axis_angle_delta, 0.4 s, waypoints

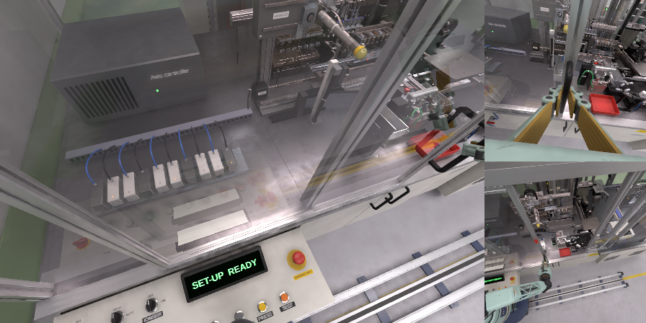R 716 382 302, 3 81 -59, 100 -3 1, 15. Base. Camera 5 276 760, 19 52 -83, 94 -35 0

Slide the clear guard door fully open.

position: -15.3 0.5 0.0; rotation: -0.10 0.05 0.99 10.1; gripper: 1.0
base: 0.0 0.0 0.0
